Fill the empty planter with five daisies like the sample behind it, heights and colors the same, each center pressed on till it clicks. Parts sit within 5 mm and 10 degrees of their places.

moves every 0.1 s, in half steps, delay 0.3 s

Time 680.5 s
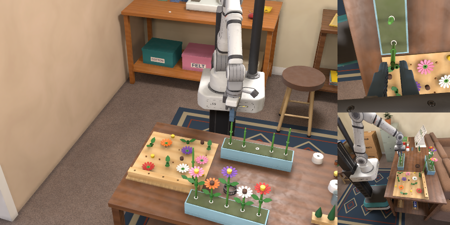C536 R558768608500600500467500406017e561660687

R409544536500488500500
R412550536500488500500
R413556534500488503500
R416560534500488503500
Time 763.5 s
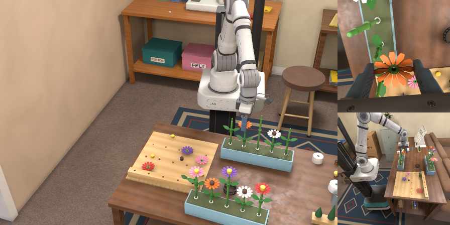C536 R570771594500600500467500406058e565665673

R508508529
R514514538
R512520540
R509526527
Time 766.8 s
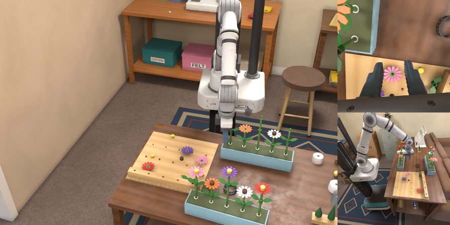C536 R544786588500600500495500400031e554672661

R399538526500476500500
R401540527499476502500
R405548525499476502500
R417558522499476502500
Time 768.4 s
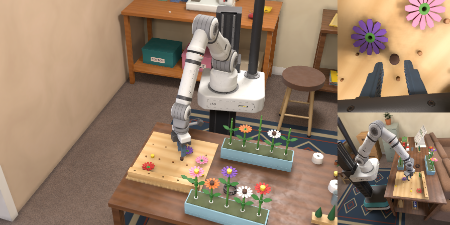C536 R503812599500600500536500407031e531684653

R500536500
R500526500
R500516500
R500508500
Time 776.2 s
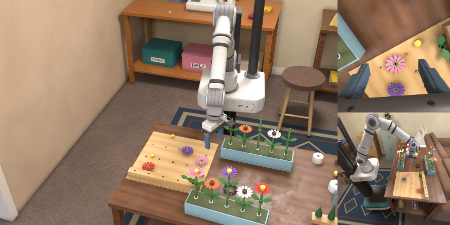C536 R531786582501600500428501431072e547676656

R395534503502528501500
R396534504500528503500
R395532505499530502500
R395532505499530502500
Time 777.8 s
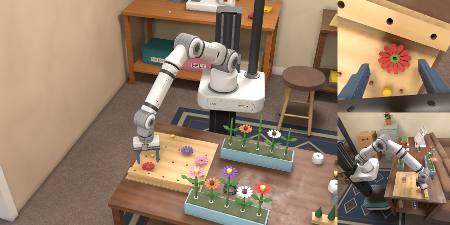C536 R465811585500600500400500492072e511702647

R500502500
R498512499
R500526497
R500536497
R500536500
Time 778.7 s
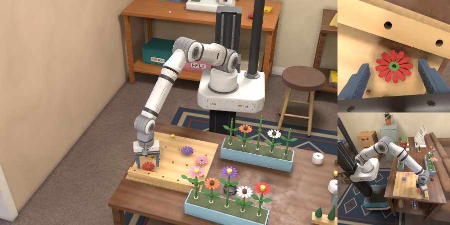C536 R464818584500600500400500492072e510707644

R499500502500500500484
hold
hold
hold
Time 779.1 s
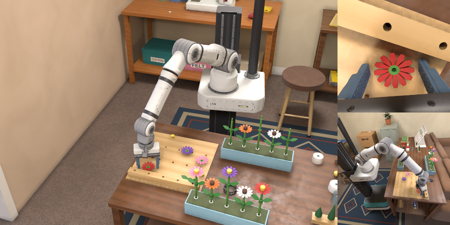C536 R465820584500600500400500492072e510707644

hold
hold
R504478501
R513454500
R542438497500494500500
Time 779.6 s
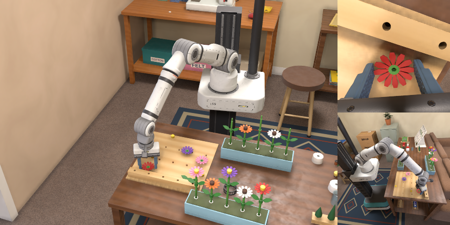C536 R464820584500600500400500492058e510708644

R575436497500488500500
R598442497500482500500
R607450499500480500500
R610458498501476498500
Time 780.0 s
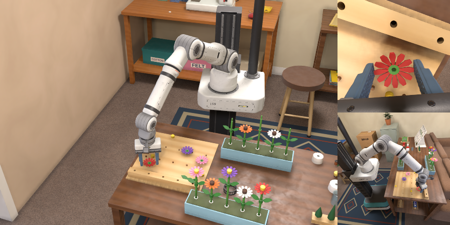C536 R473809584500600500401500488058e516698647

R611460497501476498500
R611460497500476500500
R611460497500476500500
R611460497501476498500
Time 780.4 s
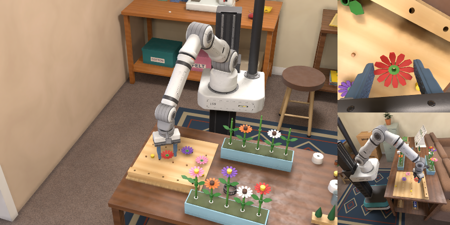C536 R492801583500600500403500474058e529687650

R611462497501476498500
R610462498500476500500
R610460498500474500500
R611460497501474498500
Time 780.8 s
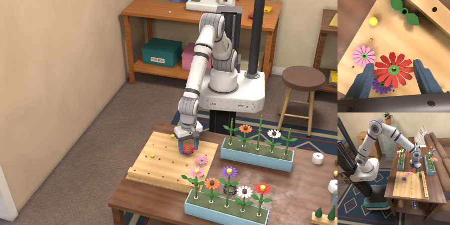C536 R518791582500600500410500456058e542679654

R609460495501476498500
R609460495500476497500
R610460498498476499500
R610460498500476500500
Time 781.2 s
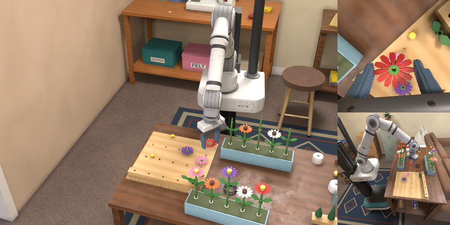C536 R538784582499600501418500442058e554674658

R611460497500476500500
R612460495501476498500
R611460497501476498500
R611462497501476498500
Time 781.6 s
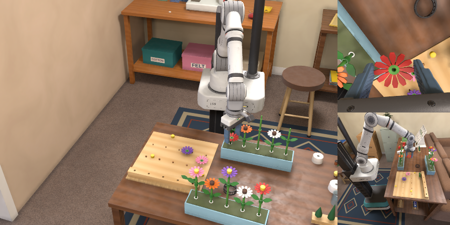C536 R561776581499600500430499429058e563671661

R611462497498476499500
R610462498498476499500
R608462497501474498500
R604470496501474498500
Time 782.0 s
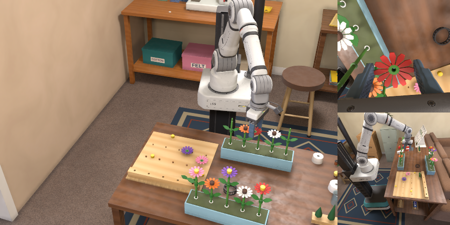C536 R584767580499600500443500418058e572671663

R591480496500476500500
R567492498500482500500
R543504500501486498500
R521510499
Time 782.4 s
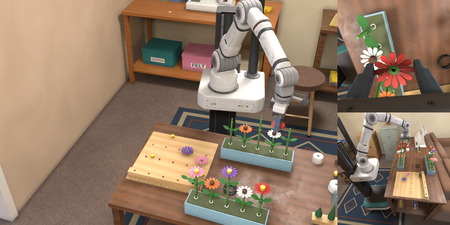C536 R606760579500600500459500409058e580673662

R508510499498498499500
R502506501
hold
hold
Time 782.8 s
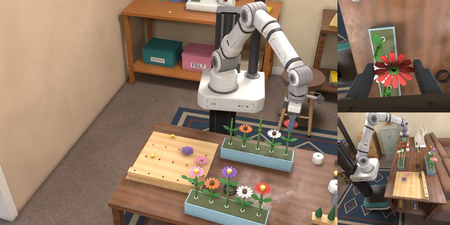C536 R614761579500600501467501406058e583674661

hold
R505504514
R510510530
R514516541
R512520540
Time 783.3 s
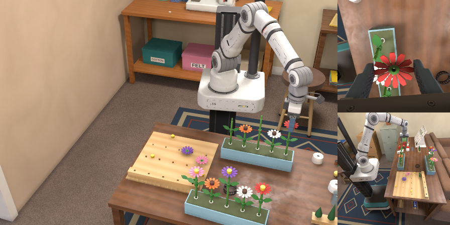C536 R615761579500600500467500406058e583674661

R508526526
R505528514
R502524504
R500522503
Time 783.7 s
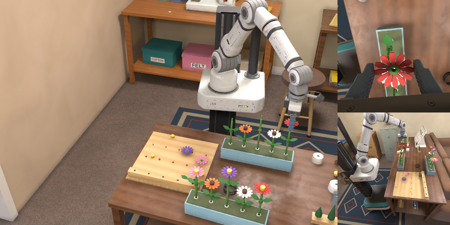C536 R617766587500600500467500406058e584672665

R500522500
R500524500
R500522500
R499516502
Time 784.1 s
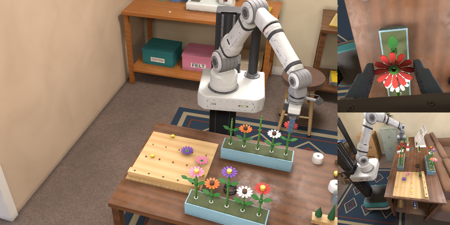C536 R618771588500600500467500406058e584673664

R499508502
R500502500
hold
hold
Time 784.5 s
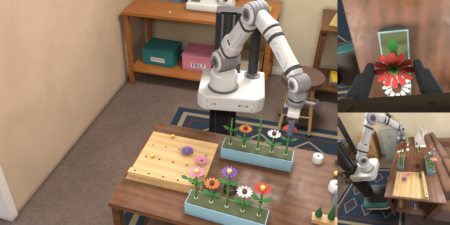C536 R617774588500600500467500406058e585673663

R500500500500500500510
hold
hold
hold
hold
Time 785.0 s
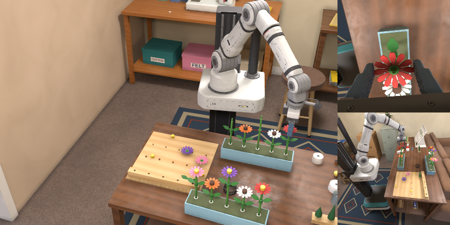C536 R617774587500600500467500406067e585673663

hold
R497478500
R490460497500500500463
R464464485
R432486473
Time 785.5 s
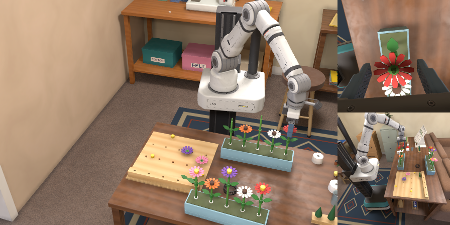C536 R617773587500600500467500406068e585673663

R409508461
R399522461
R395532463
R394536464
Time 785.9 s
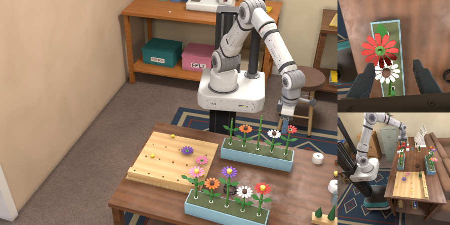C536 R605769583500600500467500406048e579672663

R394536467
R393536471
R391534477
R389534481
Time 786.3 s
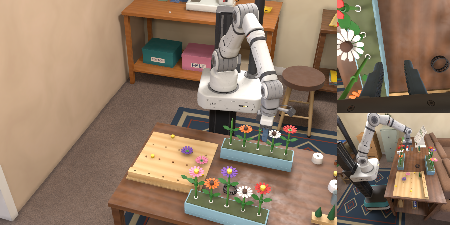C536 R583776575500600500467500406031e571675656

R390534486
R390536492
R390538499
R390540502
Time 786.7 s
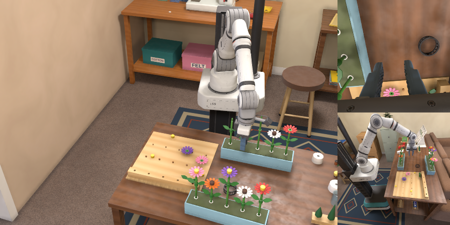C536 R560783571500600500467500406031e562678651

R396548504
R405560503
R424576504
R442582503
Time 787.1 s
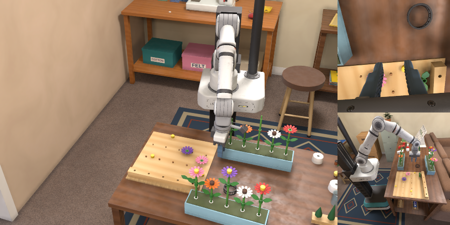C536 R536793571500600500467500406031e551682647

R468570503
R484550501
R497530500
R500518500
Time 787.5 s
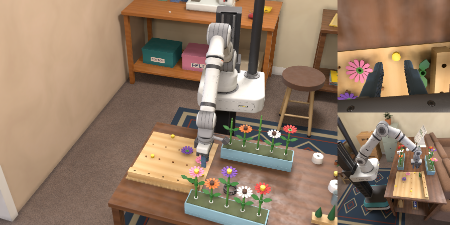C536 R525808572500600500467500406031e544690641

R500508500
hold
hold
R500514500
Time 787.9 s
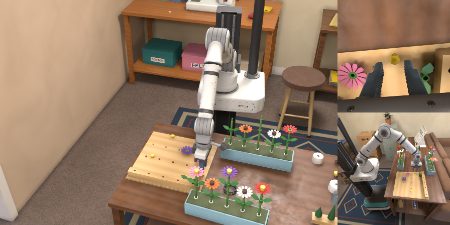C536 R525812572499600500467500406031e543693639

R501528498
R501538498
R501538498
R500528500
R500516500
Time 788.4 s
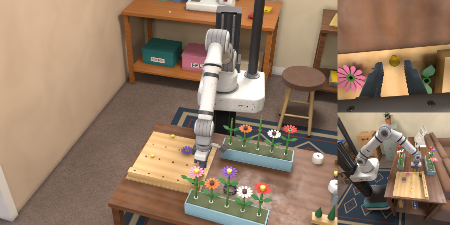C536 R525815572499600500467500406031e542695637

R500506500
hold
hold
R500500500500500500477
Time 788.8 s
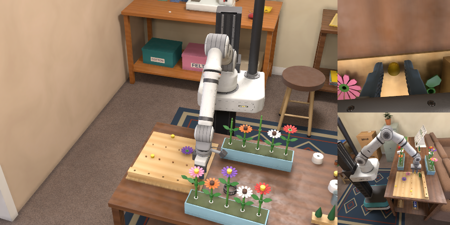C536 R525820572499600500467500406031e542698636

hold
hold
hold
hold
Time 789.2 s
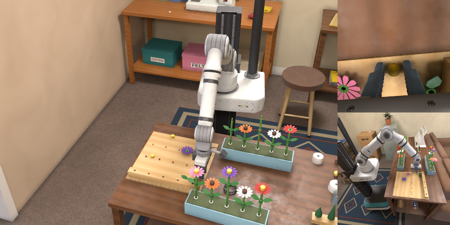C536 R525821572499600500467500406020e542698636

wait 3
R500478500
R504452501
R524424505
R547412511
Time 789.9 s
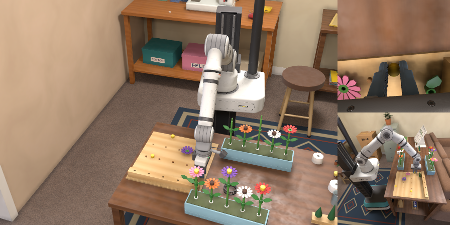C536 R525819571499600500467500406017e542697636

R570414513
R586424516
R596438516
R601444517
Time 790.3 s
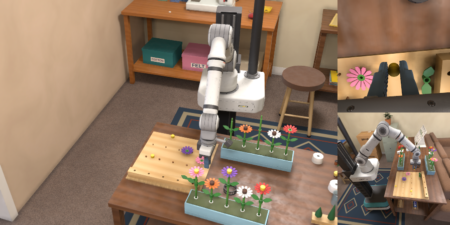C536 R533803573499600500467499406017e548686644

R602448518
R604448519
R604450519
R604450519
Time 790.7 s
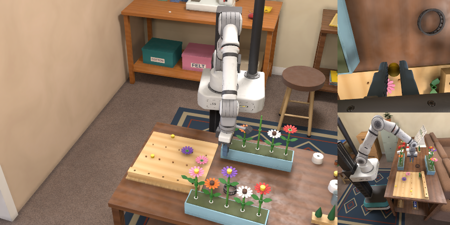C536 R554790576499600500467500406017e559678652

R604450519
R602448518
R602448518
R602448518
